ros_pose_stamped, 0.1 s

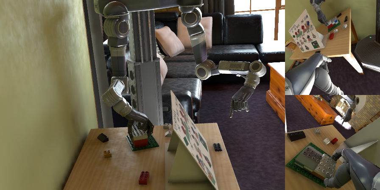R 341 -237 65, 0 0 -100, 18 98 0, 66, tips 15 5 124, 24 86 125, 7 86 125, -10 43 56, -22 42 51. L 379 292 65, 0 0 -100, -15 99 0, 71, tips 15 12 123, 15 -104 124, 6 -43 74, -10 -40 66, -21 -39 60. Base. Camera 1771 -788 777, -88 36 -32, 40 91 -8
right_pose: {position: {x: 0.3406, y: -0.2366, z: 0.0645}, orientation: {x: -0.089, y: -0.996, z: 0.000, w: 0.002}}
right_gripper: {position: 0.0657}
right_thumb: {thumb_x: 0.0147, thumb_y: 0.0052, thumb_z: 0.1242}
right_index: {index_x: 0.0236, index_y: 0.0861, index_z: 0.1250}
right_middle: {middle_x: 0.0066, middle_y: 0.0858, middle_z: 0.1247}
right_ring: {ring_x: -0.0099, ring_y: 0.0432, ring_z: 0.0560}
right_little: {little_x: -0.0220, little_y: 0.0420, little_z: 0.0508}
left_pose: {position: {x: 0.3792, y: 0.2923, z: 0.0651}, orientation: {x: 0.074, y: -0.997, z: 0.000, w: 0.001}}
left_gripper: {position: 0.0707}
left_thumb: {thumb_x: 0.0147, thumb_y: 0.0121, thumb_z: 0.1227}
left_index: {index_x: 0.0149, index_y: -0.1041, index_z: 0.1242}
left_middle: {middle_x: 0.0060, middle_y: -0.0431, middle_z: 0.0737}
left_ring: {ring_x: -0.0100, ring_y: -0.0400, ring_z: 0.0656}
left_little: {little_x: -0.0215, little_y: -0.0393, little_z: 0.0597}
base: {forward: 0.0000, left: 0.0000, turn_left: 0.000}

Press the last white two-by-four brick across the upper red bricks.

right_pose: {position: {x: 0.3403, y: -0.2367, z: 0.0717}, orientation: {x: -0.091, y: -0.996, z: 0.000, w: 0.002}}
right_gripper: {position: 0.0788}
right_thumb: {thumb_x: 0.0147, thumb_y: -0.0006, thumb_z: 0.1242}
right_index: {index_x: 0.0236, index_y: 0.0924, index_z: 0.1249}
right_middle: {middle_x: 0.0066, middle_y: 0.0930, middle_z: 0.1247}
right_ring: {ring_x: -0.0099, ring_y: 0.0426, ring_z: 0.0601}
right_little: {little_x: -0.0215, little_y: 0.0399, little_z: 0.0544}
left_pose: {position: {x: 0.3793, y: 0.2925, z: 0.0644}, orientation: {x: 0.074, y: -0.997, z: 0.000, w: 0.001}}
left_gripper: {position: 0.0705}
left_thumb: {thumb_x: 0.0147, thumb_y: 0.0117, thumb_z: 0.1230}
left_index: {index_x: 0.0150, index_y: -0.1050, index_z: 0.1239}
left_middle: {middle_x: 0.0060, middle_y: -0.0432, middle_z: 0.0738}
left_ring: {ring_x: -0.0100, ring_y: -0.0401, ring_z: 0.0657}
left_little: {little_x: -0.0212, little_y: -0.0392, little_z: 0.0597}
base: {forward: 0.0000, left: 0.0001, turn_left: 0.000}
